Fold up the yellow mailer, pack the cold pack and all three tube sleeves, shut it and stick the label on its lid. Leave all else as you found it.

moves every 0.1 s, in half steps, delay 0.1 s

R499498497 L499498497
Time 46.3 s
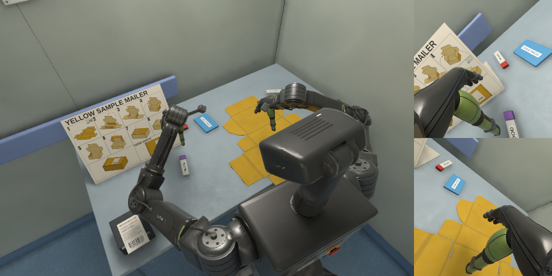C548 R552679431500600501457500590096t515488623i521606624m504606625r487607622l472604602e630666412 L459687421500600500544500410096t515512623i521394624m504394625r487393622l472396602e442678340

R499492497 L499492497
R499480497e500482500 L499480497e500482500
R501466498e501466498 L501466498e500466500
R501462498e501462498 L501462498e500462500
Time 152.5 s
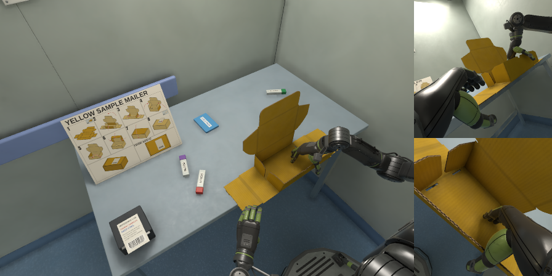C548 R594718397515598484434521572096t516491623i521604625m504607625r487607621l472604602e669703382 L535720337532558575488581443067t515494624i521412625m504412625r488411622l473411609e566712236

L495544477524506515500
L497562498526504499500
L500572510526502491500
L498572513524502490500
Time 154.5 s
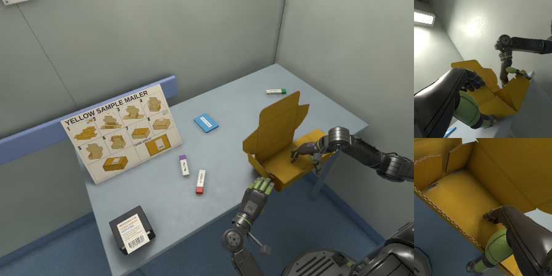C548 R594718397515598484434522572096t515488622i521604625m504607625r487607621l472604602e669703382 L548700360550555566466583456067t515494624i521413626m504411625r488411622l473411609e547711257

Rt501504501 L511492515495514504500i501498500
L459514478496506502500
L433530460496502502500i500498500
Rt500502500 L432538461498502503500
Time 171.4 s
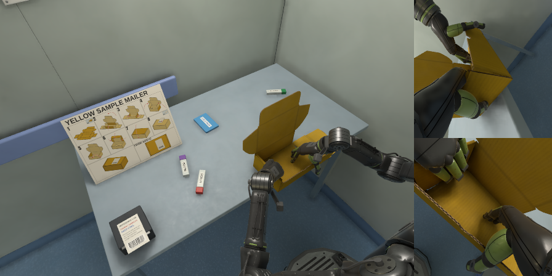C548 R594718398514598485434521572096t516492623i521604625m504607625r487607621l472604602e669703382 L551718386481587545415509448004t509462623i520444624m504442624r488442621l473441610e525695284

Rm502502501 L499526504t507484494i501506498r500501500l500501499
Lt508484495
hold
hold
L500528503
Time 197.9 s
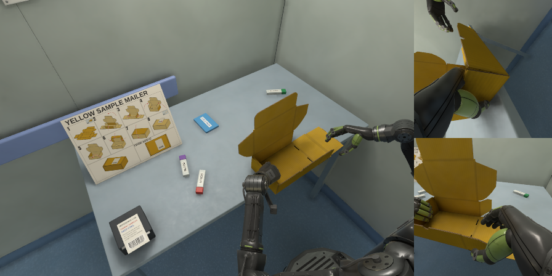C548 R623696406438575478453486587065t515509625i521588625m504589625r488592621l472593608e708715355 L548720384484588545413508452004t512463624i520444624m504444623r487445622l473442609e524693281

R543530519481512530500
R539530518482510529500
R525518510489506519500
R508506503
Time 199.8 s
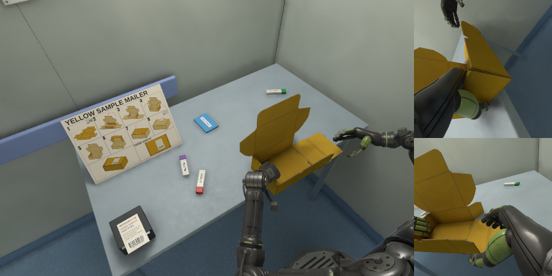C548 R631702409421556475463489592073t515503624i521591625m504591625r488592621l472593608e711717342 L548719384483591537414504450010t512466624i520442624m504441623r487442622l473440609e523692285

L497488500484496501500t502525499i500477501m500477501r500478500l499482501
L499490502486498500500t502531500i501468501m500473502r500473500l499471499
L502492504487498498500t502526500i501475500m500475501r501478501l498474497
L504496505487498498500t501514500i501486500r500483499l500484496
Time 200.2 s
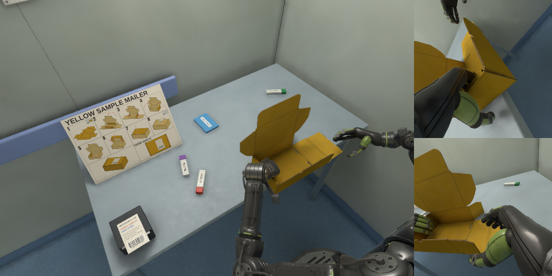C548 R631702409421556475463489592073t515503624i521591625m504591625r488592621l472593608e711717342 L547717384483595526415499448072t514497624i520409625m503412625r487413623l472409608e523690291

L505498506485500497500m501493500r500490499
L505496506486500495500
L504496505488498496500m500499500
L504498505487498498500
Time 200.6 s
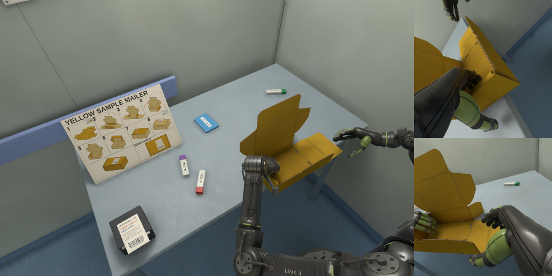C548 R631702409421556475463489592073t515503624i521591625m504591625r488592621l472593608e711717342 L548717385485598516415496447083t515503624i521404626m504405625r487404622l472404606e524688296

L505496506487500498500
L505496506488500496500
L504496505488500496500
L504498505486500495500
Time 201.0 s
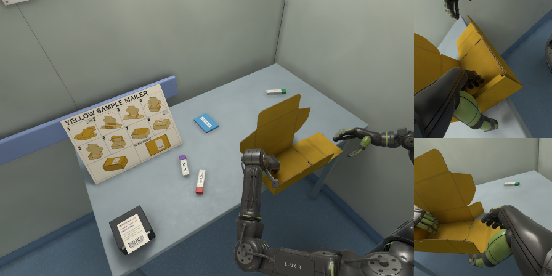C548 R631702409421556475463489592073t515503624i521591625m504591625r488592621l472593608e711717342 L549717386488599506415493448083t515503624i521404626m504404625r487403622l472404606e525686302

L505496506486500495500
L504498505487498498500
L504496505487498498500
L503498502490500497500
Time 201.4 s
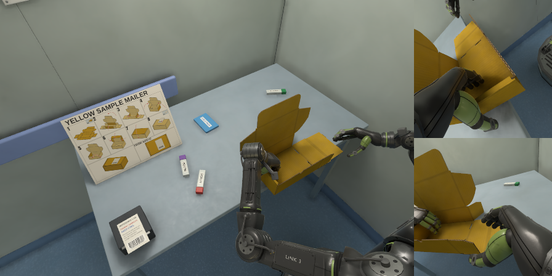C548 R631702410421556475463489592073t515503624i521591625m504591625r488592621l472593608e711717342 L550717387490599496415490448083t515503624i521404626m504404625r487403622l472404606e526684308

L503500502
R500498497 L501504498
L501506498
L501506498
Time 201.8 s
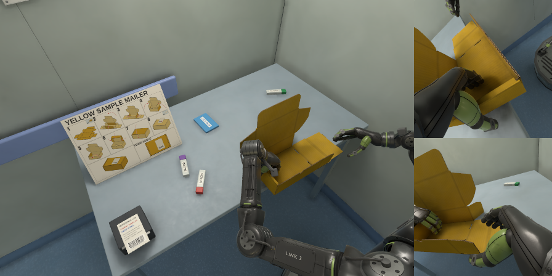C548 R631702409421556475463489592073t515503624i521591625m504591625r488592621l472593608e711717342 L551718388491599494415489449083t515503624i521404626m504404625r487403622l472404606e527684309

L500506500
L501504498
hold
hold
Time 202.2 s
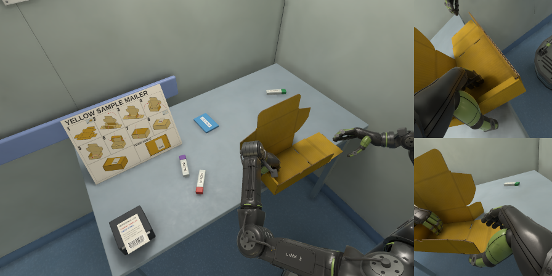C548 R631702409421556475463489592073t515503624i521591625m504591625r488592621l472593608e711717342 L551719388491599494415489448084t515503624i521404626m504404625r487403622l472404606e527685309

Lt500499501
hold
L501502498
L500508500
L501512498m500501500r500504500l500502501
L500514497t500494501i500503501m500502501r500506500l500504502
L500516497t500493501
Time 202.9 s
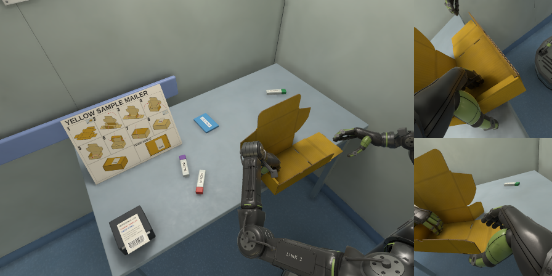C548 R631702409421556475463489592073t515503624i521591625m504591625r488592621l472593608e711717342 L551719388491599495415490448083t515503625i521404626m504405625r487406622l472405607e527685309

L500518497
Lm500502500
hold
hold
R482518504494500508500 L500520497
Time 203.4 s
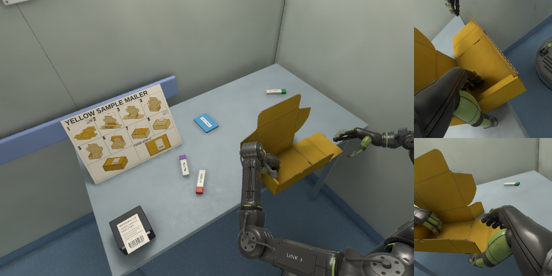C548 R631702409421556475463489592073t515503624i521591625m504591625r488592621l472593608e711717342 L551719388492600495415491448078t515498625i521406626m504406625r487409622l472408608e527685309

R467534506490498515500
R457542506487498518500
R456540510487498518500
R453526528489492509500
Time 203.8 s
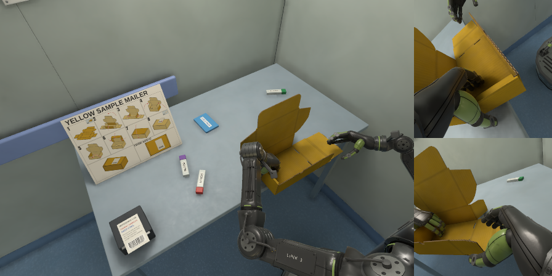C548 R624709410416545470463492592073t515503624i521591625m504591625r488592621l472593608e704720340 L551719388492600495415491448077t515498625i521406626m504406625r487409622l472408608e527685309

R447510546491486499500
R440502546492482494500
R432502530492482494500
R428502508495486497500
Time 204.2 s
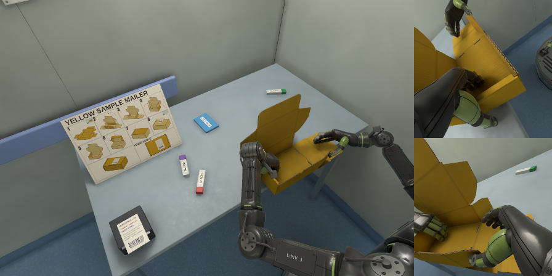C548 R612712417420542458453498588074t515501624i521591625m504591625r488592621l472593608e696718356 L551719388492600495415491448077t515498625i521406626m504406625r487409622l472408608e527685309

R427500485t500502501 Lt500498500
R431500466e458510487
R442498461t501502501e463512479 Lt500499500
R477498484e484506488 Lt500501500i500500499m500499500
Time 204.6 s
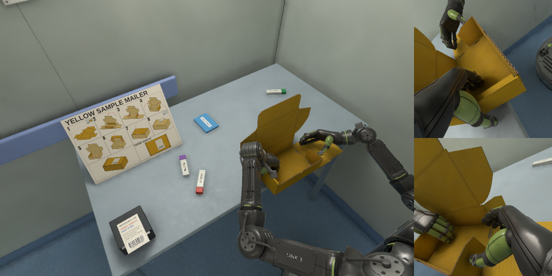C548 R598712413422542453448500586073t514503625i521591625m504591625r488592621l472593608e687719356 L551719388492600495415491448076t515498625i521406626m504406625r487409622l472408608e527685309

R516498512 Lt500502500i500499499
R553500533 Lt500503500
R572500544t501491499i500507500m500507500r500507500l500506498
R568496566498496499500t500488499i500509500m500510500r500509500l500508496 Lt500501500i500499500
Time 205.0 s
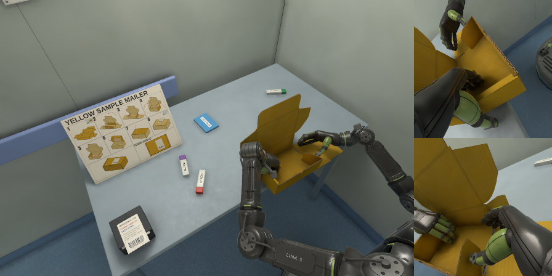C548 R603712416422542454449500586072t515504625i521591626m504591625r488592621l472593608e692718358 L551719388492600495415491448081t515502625i521405625m504406625r487409622l472408608e527685309

R549494586497492498500i500508500r500508500
R519492597497490498500i500504500m500504500
R489494595495488497500 L500520497
R461494590495488497500
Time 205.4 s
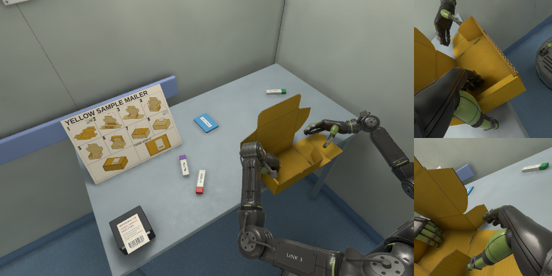C548 R611711434426542448444503583093t515493624i521601626m504601625r487601621l473598606e689709376 L551719388492600495415491448082t515503625i521406626m504406625r487409622l472408608e527685309

R442496584495490497500
R426498545497490498500
R414498503498492496500 Lt499500500
R412498469498494496500
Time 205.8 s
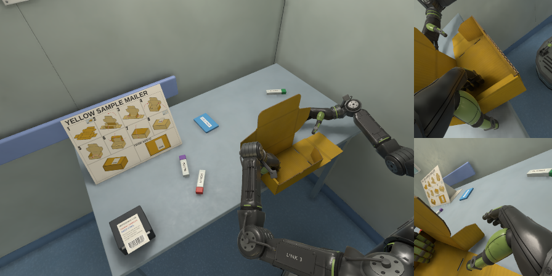C548 R598710447432541440436507577094t515492624i521601626m504601625r488601621l473598606e674697389 L551719388492600495415491449082t516503625i521406626m505406625r487409622l472408608e527685309

R421498456498494496500
R461500455 Lt500499500
R506498465t500503500i500497500m500498500r500498500l499501499 Lt500498500
R542500483t500508502i500497501
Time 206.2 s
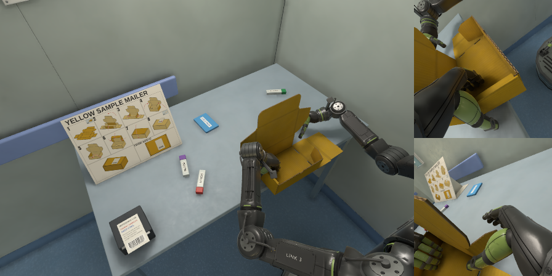C548 R586710438435542437434509574093t515493624i521601626m504601625r488601621l473598606e671700385 L551719388492600495415491449083t515504625i521405625m505406624r487409622l472408608e527685309

R559500500t500504500i500498500m500497500r500496500l499500500
R565500505499498502500t500504501m500499500
R563500501t500511501i500495501m500497500r500496500l499500500
R555500492t500502499i500498499m500495500r500496500 Lt499500500
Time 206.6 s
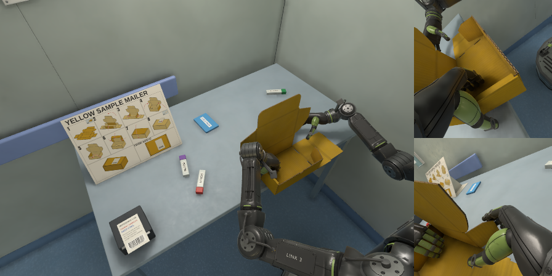C548 R598710438435541437434509574084t515499625i521597626m504598625r488597621l472595607e679703384 L551719388492600496415491448082t516503624i521406626m505406625r487409622l472408608e527685309

R547500482500500500500r500495500l500498501
R535500461502506501500t500498499i500500499m500495500r500496500
R526502440505514503500i500496500
R514502429502508501500t500507501i500496501m500498500r500496500l500498501
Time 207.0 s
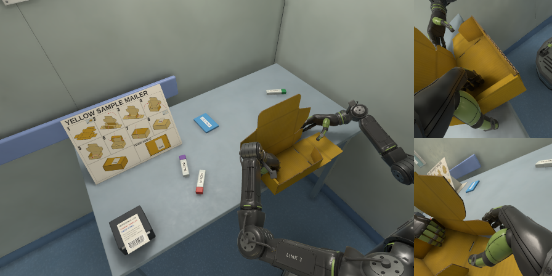C548 R607710432432542440436508577077t515502624i521595625m504593625r488592621l472592608e689710375 L551719388492600495415491448082t515503624i521406626m505406625r487409622l472408608e527685309

R504498429498496499500t500516500i500492501m500497500
R483498438t501522499i500490501m500496500 Li500498500
R461500448t500510499i500494500m500498500
R445500456t500486500i500503499m500502500r500502500l500502499
